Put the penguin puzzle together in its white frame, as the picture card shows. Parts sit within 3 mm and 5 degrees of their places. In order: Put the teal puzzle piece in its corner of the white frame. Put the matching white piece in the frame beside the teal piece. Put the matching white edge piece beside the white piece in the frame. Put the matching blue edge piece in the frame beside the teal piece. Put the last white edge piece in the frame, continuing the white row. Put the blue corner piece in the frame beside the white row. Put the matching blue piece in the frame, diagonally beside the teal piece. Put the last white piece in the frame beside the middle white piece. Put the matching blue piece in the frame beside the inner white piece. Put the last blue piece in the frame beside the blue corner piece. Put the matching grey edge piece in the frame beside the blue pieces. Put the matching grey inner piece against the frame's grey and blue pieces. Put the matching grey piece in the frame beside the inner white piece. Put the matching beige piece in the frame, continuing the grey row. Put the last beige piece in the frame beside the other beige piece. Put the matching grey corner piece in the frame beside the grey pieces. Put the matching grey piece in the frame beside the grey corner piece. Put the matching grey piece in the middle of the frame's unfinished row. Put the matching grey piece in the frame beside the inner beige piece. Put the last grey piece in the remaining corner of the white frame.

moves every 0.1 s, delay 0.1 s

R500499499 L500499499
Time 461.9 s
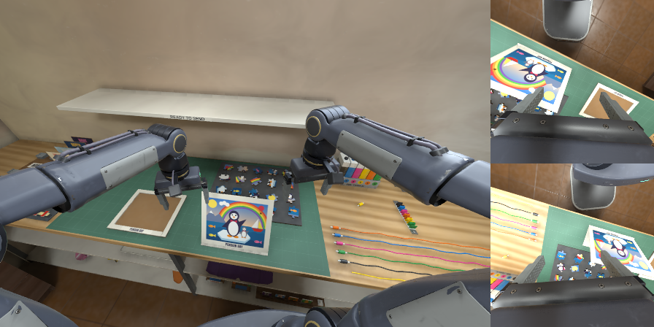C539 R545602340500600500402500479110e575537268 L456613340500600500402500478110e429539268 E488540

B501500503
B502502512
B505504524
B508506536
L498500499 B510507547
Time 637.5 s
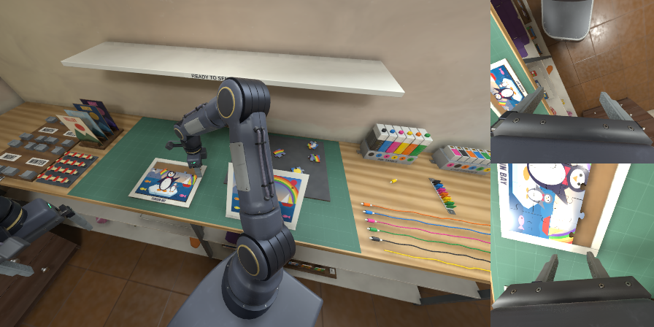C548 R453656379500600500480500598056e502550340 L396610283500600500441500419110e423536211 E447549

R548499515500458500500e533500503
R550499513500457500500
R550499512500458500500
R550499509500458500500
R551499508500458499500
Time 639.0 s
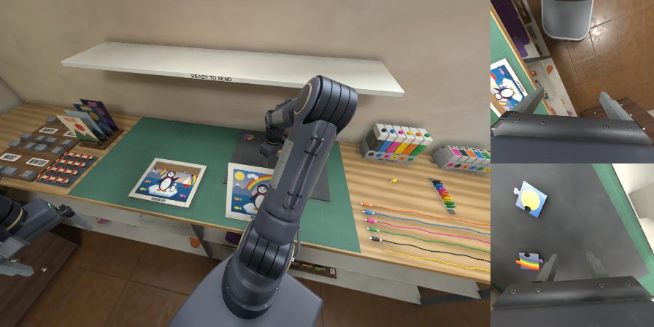C548 R531655391500600500437500422056e540547331 L395610283500600500441500419110e423536211 E447549

R549499489500459500500
R544499488500462500500
R535499489500469500500
R527499490501476500500
R520499493501483500500
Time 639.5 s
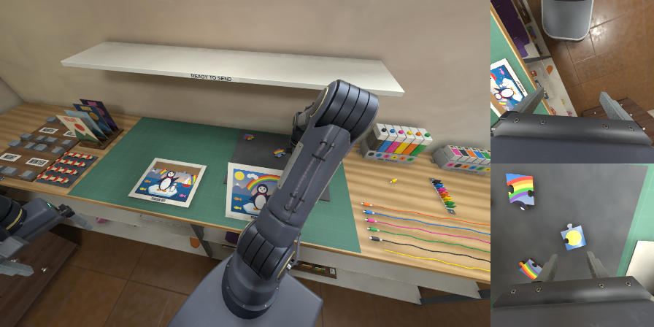C548 R555655386500600499501499400056e547547326 L395610283500600500441500419110e422536212 E447549

R510499496500491499500
R505499497500496499500
hold
hold
hold
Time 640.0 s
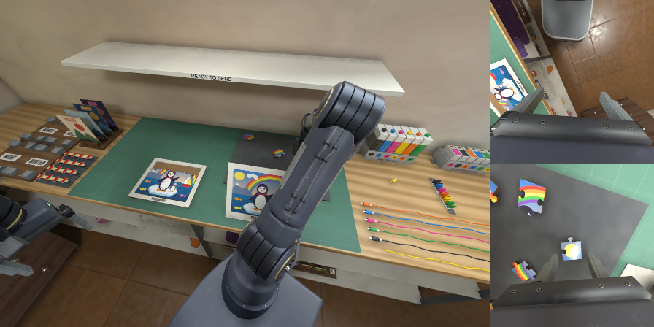C548 R561655385500600500518500402056e548547325 L395610283500600500441500419110e423536212 E447549

R500504499
R500510499
R500515499
R500515499
R500514499500499500500
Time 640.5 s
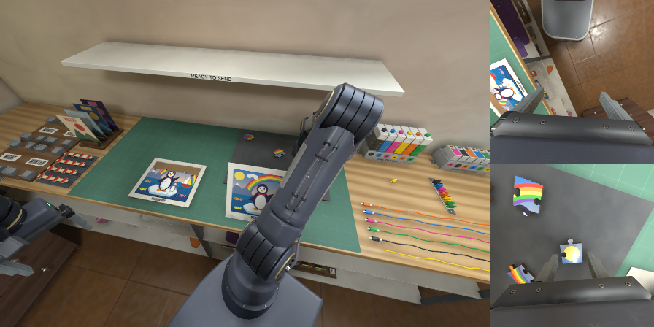C548 R561660385500600500518500402056e549549327 L395610283500600500441500419110e423536212 E447549

R500511499
R500507499
R501503499
hold
hold
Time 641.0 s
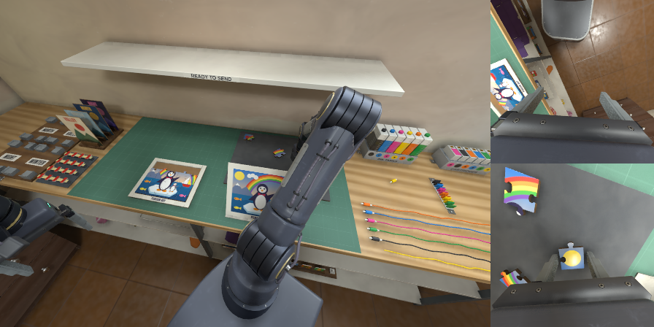C548 R561664385500600500519500402056e551551329 L395610283500600500441500419110e423536211 E447549

hold
R500499498500500500460
R500499498500500500460
R500499499500500500460
hold
R500499499
R500499498500500500460
R500499498500500500490
R500499499500500500490
R500496499500500500490
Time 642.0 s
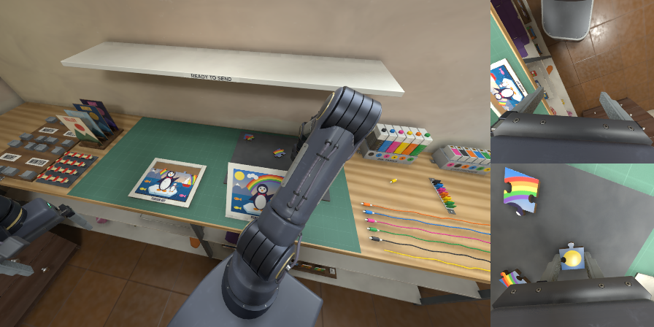C548 R561664385500600500519499402045e551551329 L395610283500600500441500419110e422536212 E447549

R499490499501501500500
R493484499501503500500
R484480500500506500500
R469481501500510501500
R455486502500515500500
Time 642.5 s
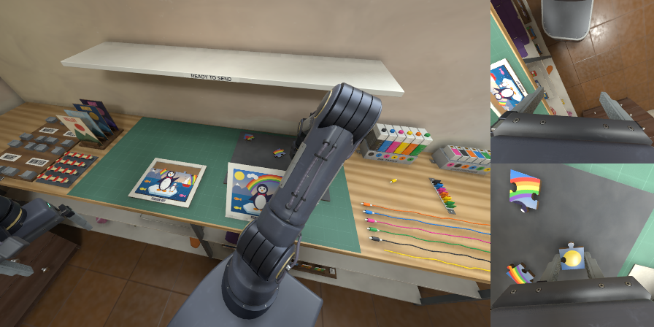C548 R558659385500600500514500401045e548548327 L395610283500600500441500419110e422536212 E447549

R443490502500519500500
R436494503500521500500
R434497503500522501500e489500509
R432499503500523501500e490503513
R434499503500523501500e488506516
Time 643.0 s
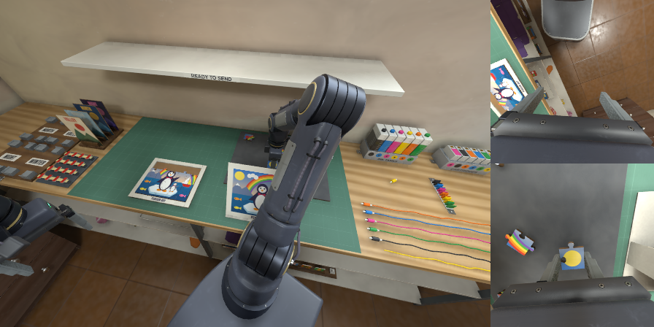C548 R528655386500600500481500402045e540545328 L395610283500600500441500419110e423536212 E447549

R432499503500524500500e484508519
R433499503500524500500
R431499503500524500500
R432499503500524501500
R432499503501524501500
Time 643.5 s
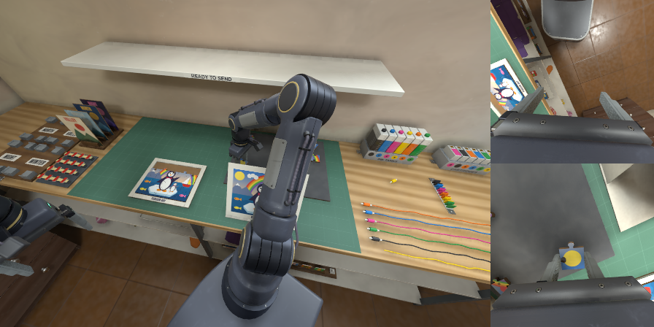C548 R493655388500600499443500418045e531549338 L396610283500600500441500419110e423536211 E447549

R434498503501523500500
R432498502500523500500
R432499503500523501500e459519520
R433500503500523501500e457521517
R432499503501524500500e453523514
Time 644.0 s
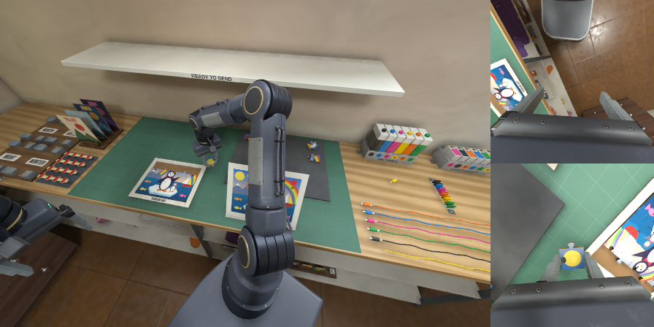C548 R458655390500600499414500448045e512557349 L396610283500600500441500419110e423536211 E447549

R432499503501524500500
R434500503501523500500
R433501503500523501500
R437503503500522501500
R442506503501520501500
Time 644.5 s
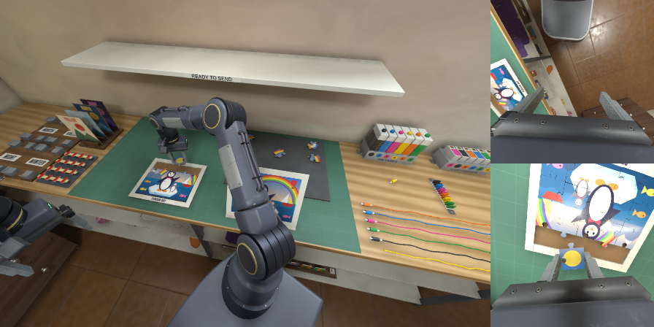C548 R422655391501600499401500489045e485571353 L396611283500600500441500419110e423536211 E447549

R451508502501517500500
R463509502501513500500
R475508501501509501500
R487505501501505501500
R495501500
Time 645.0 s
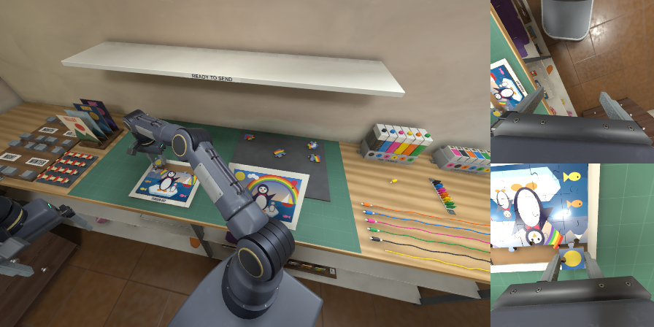C548 R399660392500600500401500517045e463590348 L396611283500600500441500419110e424536211 E447549

R499500500
hold
hold
hold
hold
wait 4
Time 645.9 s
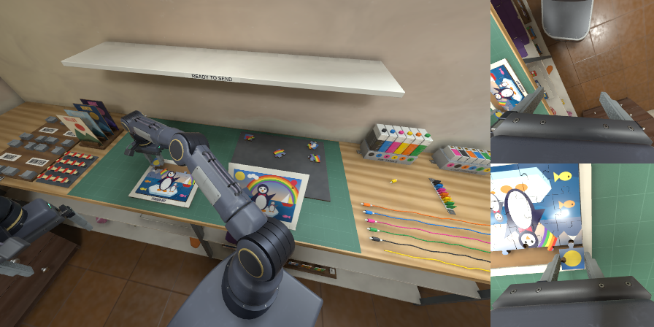C548 R397660392500600500402500518045e461592347 L396611283500600500441500419110e423536211 E447549

R501501499
R501504500
R501508500
R501509499
R501506498
hold
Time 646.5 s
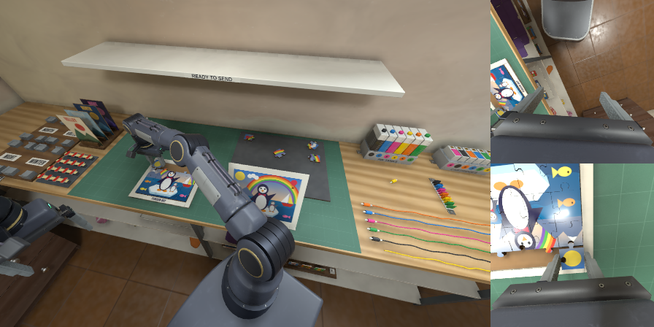C548 R397664393500600500402500518045e461593348 L396611283500600500441500419110e423536211 E447549

hold
R501499499
hold
hold
R501499499500500500512
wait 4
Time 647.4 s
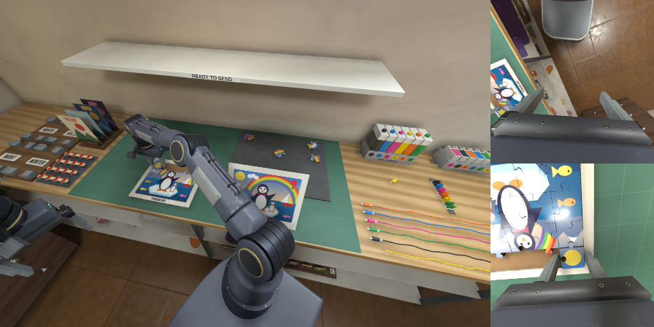C548 R397664393500600500402500518057e461594348 L396611283500600500441500419110e423536211 E447549

hold
R501496499
R502491500
R506485503
R514482508500501500500
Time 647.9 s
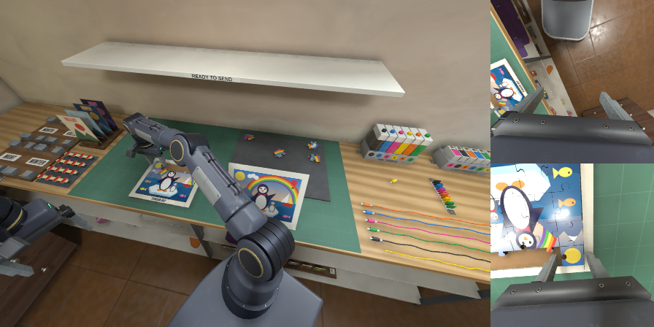C548 R397662393500600500402500518057e461593348 L396611283500600500441500419110e423536211 E447549

R526483516500503500500
R538487523500504500500
R548491529500505500500
R553495530500505500500
R557497531500505500500e538491517
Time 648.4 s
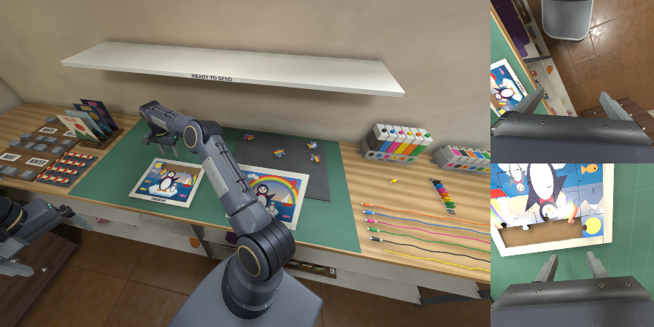C548 R414656404500600500403500524057e471585353 L396611283500600500441500419110e423536211 E447549

R558498529500505500500
R560499528500506500500
R560499525500506500500
R561499523500506500500
R563498521500505500500
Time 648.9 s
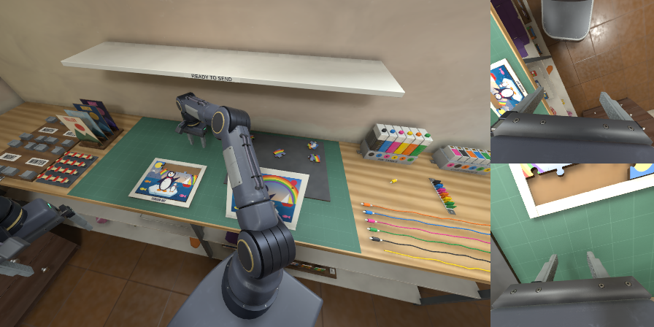C548 R445655420500600500406500534057e491579359 L396610283500600500441500419110e423536211 E447549

R562498519500505500500
R563499518500506500500
R562499515500505500500
R565499513500505499500
R564499510500505499500
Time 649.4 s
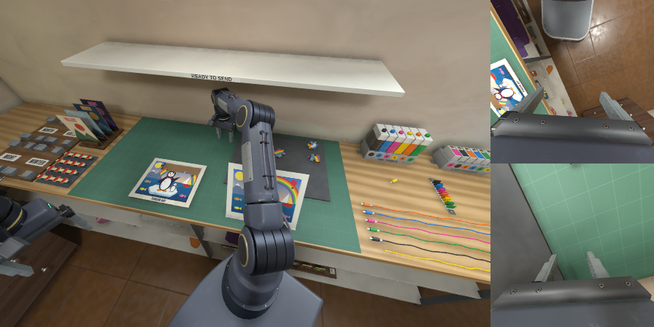C548 R478655430499600500410500543057e508576361 L396610283500600500441500419110e423536211 E447549

R566499509500506500500
R565498507500506500500e532502499
R566498506500506500500
R564498503500505500500
R565499501500505500500
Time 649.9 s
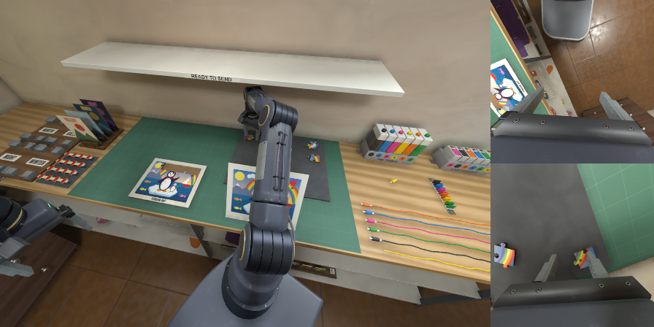C548 R511655435499600500414500552057e524576361 L396611283500600500441500419110e423536211 E447549

R566499498501506499500
R565499497501506499500
R564499494500505500500
R565499492500505500500
R565499490500506500500
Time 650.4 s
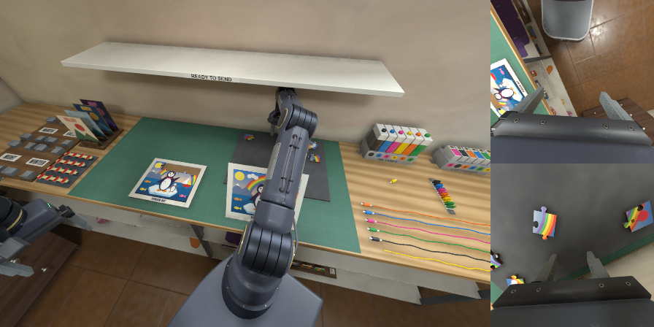C548 R546655435500600500420500560057e538578359 L396611283500600500441500419110e423536211 E447549

R565499488500506500500
R562499487500505500500
R557499486500505499500
R548499487500504499500
R535499489500503500500
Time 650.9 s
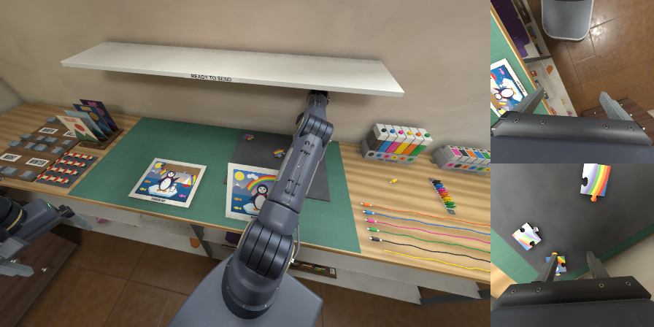C548 R577655429500600500426500567057e550584357 L395611283500600500441500419110e422536211 E447549

R523499492
R513499495
R506499497
R502499498500501500500
hold
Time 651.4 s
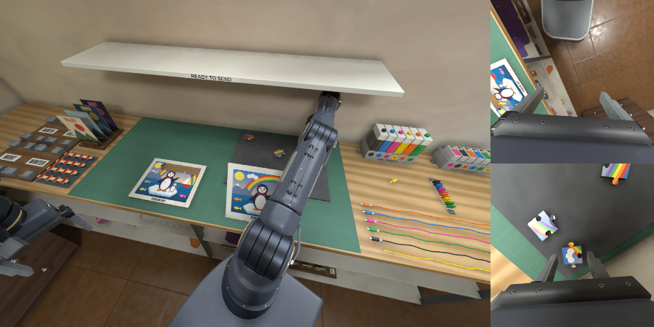C548 R587655427500600500427500569057e555589356 L395611283500600500441500419110e422536211 E447549

hold
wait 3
R499498498
hold
hold
hold
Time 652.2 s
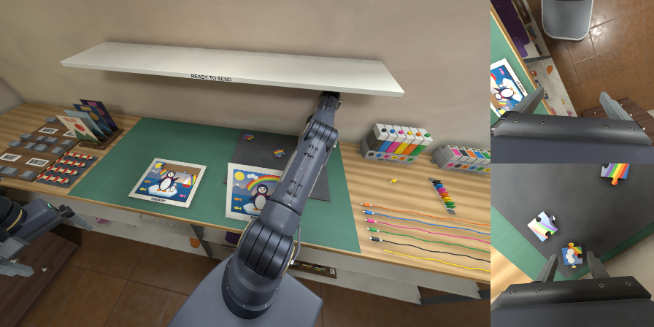C548 R586655427500600500428500569057e555588356 L395611283500600500441500419110e422536211 E447549

R501504499500499500500
R502510500
R503515500500499500500
R502516500
R501513499501499500500
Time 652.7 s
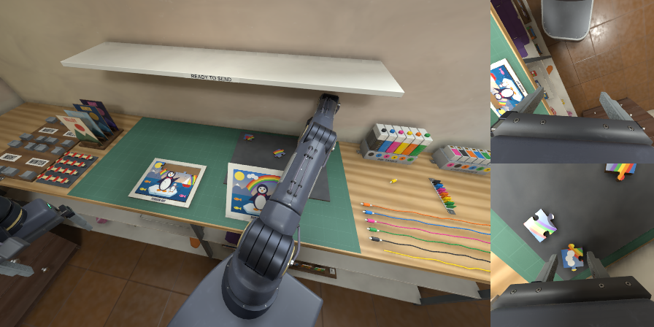C548 R587660427500600499427500568057e555591357 L395611283500600500441500419110e422536211 E447549

R500510499
R501505499
R500503499
R500501498
hold
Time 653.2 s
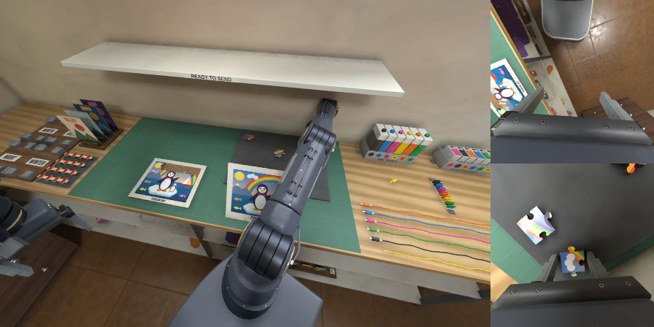C548 R587665428500600500426500568057e555593357 L395611283500600500441500419110e422536211 E447549

hold
R500498499
R500498499500500500460
R500499499500500500460
R500499498500500500460
hold
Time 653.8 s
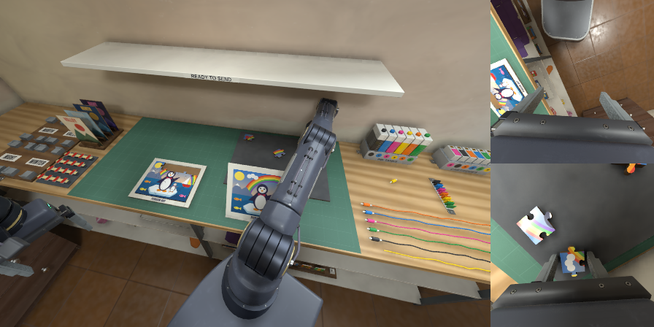C548 R587665428500600500426500568057e555593357 L395611283500600500441500419110e422536211 E447549

R500498499500500500460
R500499499500500500490
R500498499500500500490
R499493499500499500490
R497486499500498500500
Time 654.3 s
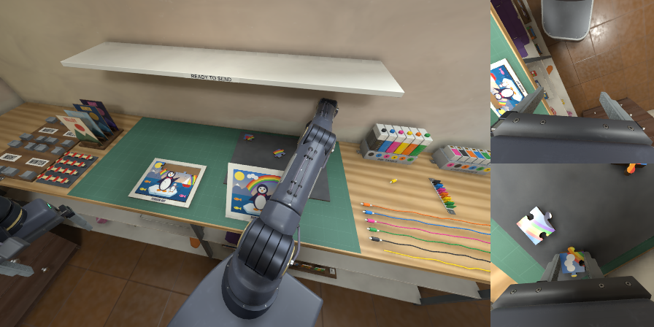C548 R587665427500600500426500568044e555593357 L395611283500600500441500419110e422536211 E447549

R489481501500493500500
R479480504500486500500
R464484507500477500500e488481499
R451488508500470500500e486479499
R441492509500465500500
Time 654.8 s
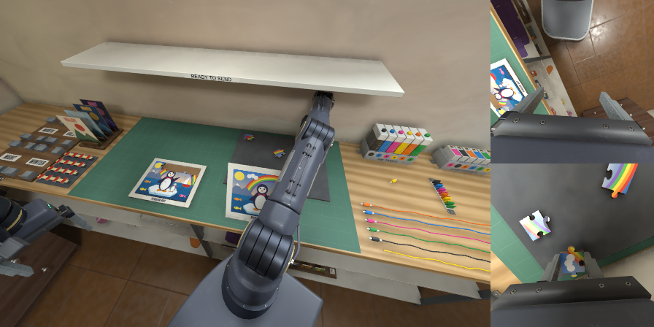C548 R578657429500600500414500552044e552587357 L395611283500600500441500419110e422536211 E447549

R437495508500464500500
R435497506501464500500
R434499504501465501500
R435499502500467501500
R435499500500469500500
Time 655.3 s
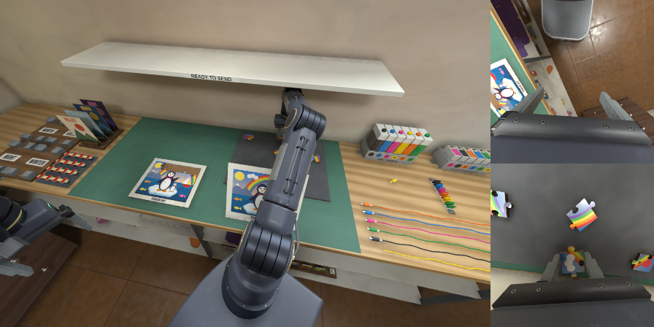C548 R546655433500600500401500490044e542577357 L395611283500600500441500419110e423536211 E447549

R435498497500471500500
R435498495500472500500
R434499493500473501500
R435499492500475501500e479500505
R435499489500477500500e478501505
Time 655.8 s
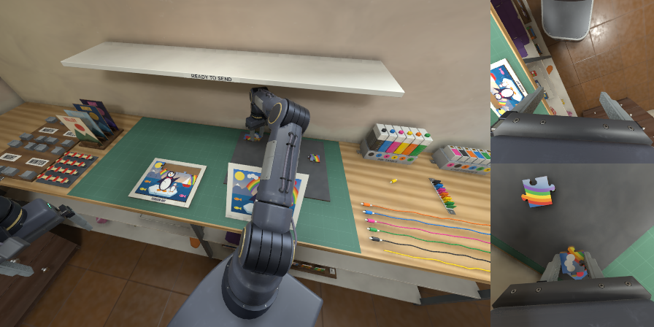C548 R511655432500600500420500441044e530574359 L396611283500600500441500419110e423536211 E447549

R436499487500478500500e476502504
R436499484500480500500e474502503
R435498482500481500500e473502503
R438498480500483500500
R438499479500484501500
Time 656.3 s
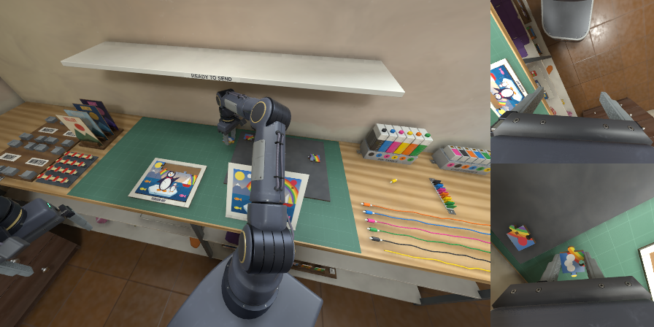C548 R478655425500600500448500414044e517574361 L396610283500600500441500419110e423536211 E447549

R439499477501486501500
R440499475501488500500
R439499471500490500500
R441499470500491500500
R444500469500492501500
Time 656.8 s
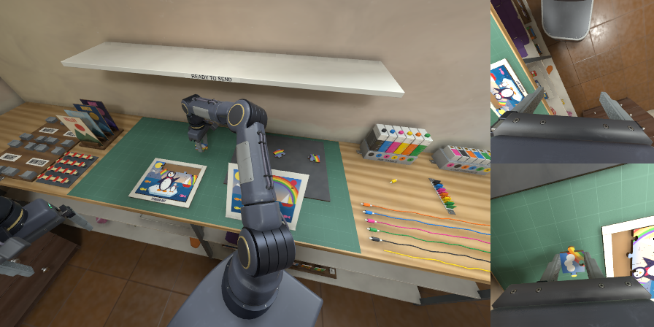C548 R445655412500600500471500404044e501576360 L396611283500600500441500419110e423536211 E447549

R444502467500494501500e466510495
R449505467500496500500e467512495
R455508469500497500500
R465509475
R475509481
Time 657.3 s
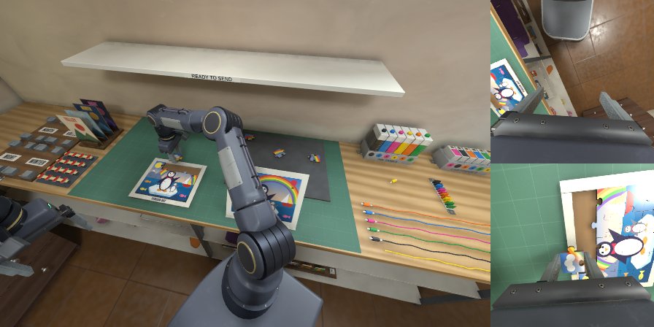C548 R418657396500600500481500402044e484580357 L396611283500600500441500419110e423536211 E447549

R485506488
R493503493
R498501497
hold
hold
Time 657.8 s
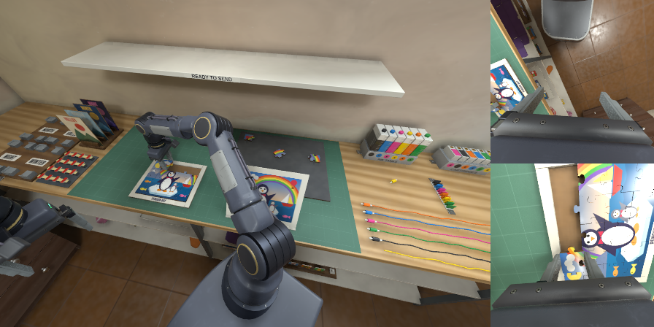C548 R410661390500600500481500402044e478582355 L396611283500600500441500419110e423536211 E447549

hold
hold
hold
R502499500
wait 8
R500501499
R500504499
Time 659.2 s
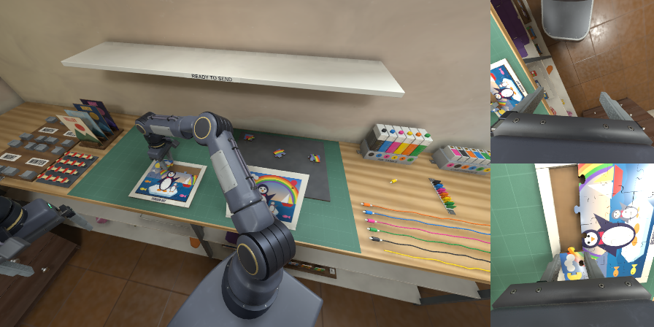C548 R411661390500600500481500402044e478582355 L396611283500600500441500419110e423536211 E447549

R501507499
R501509499
hold
R500502499
hold
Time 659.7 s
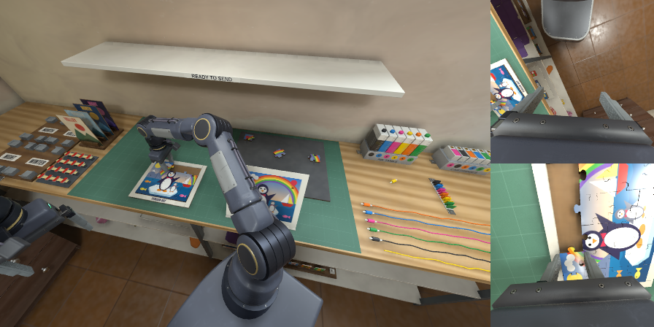C548 R410664390500600500481500402044e478583356 L396611283500600500441500419110e423536211 E447549

hold
hold
R501499500500500500512
hold
R501499499
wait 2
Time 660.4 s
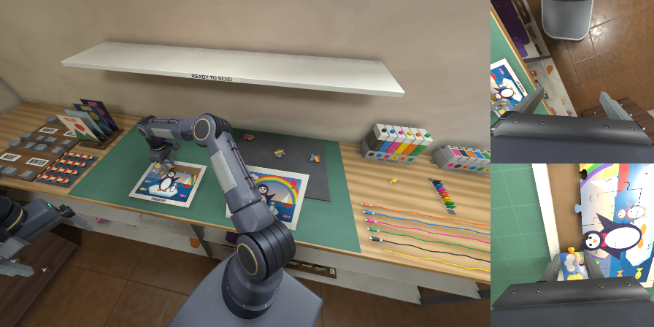C548 R410664390500600500481500402048e478584356 L396611283500600500441500419110e423536211 E447549

hold
R501496499
R501490499
R507485500500504500500
R517482500500509500500
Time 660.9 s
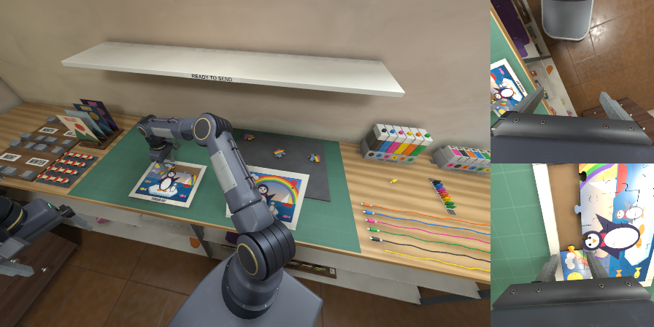C548 R411663390500600500481500402056e478583356 L396611283500600500441500419110e423536211 E447549

R531484501500516500500
R545487503500523500500
R557491504500528500500
R565494504500533500500e546472495
R567497504500534500500e544475492
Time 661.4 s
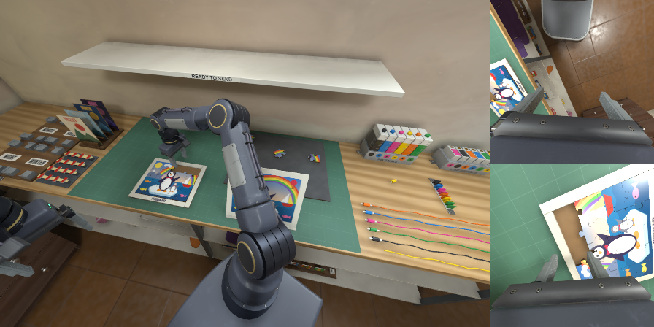C548 R429656392500600500451500413056e493570355 L396611283500600500441500419110e423536211 E447549

R566498504500534500500e539478490
R566498504500534500500
R568499504499534500500
R567499504499534500500
R568499504500535499500
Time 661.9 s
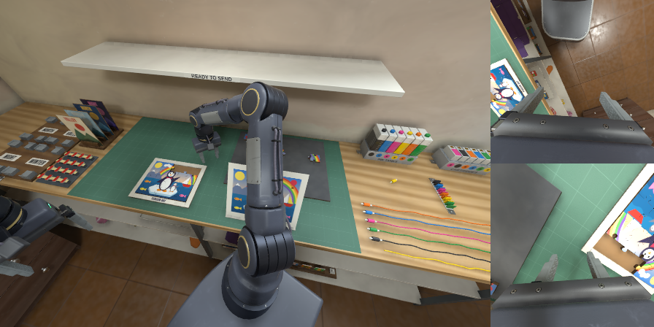C548 R463655395499600500409500458056e514557349 L396610283500600500441500419110e423536211 E447549

R568499504500535499500
R566499504500534500500
R567499504500534500500
R566499504500534500500
R568499504500534499500
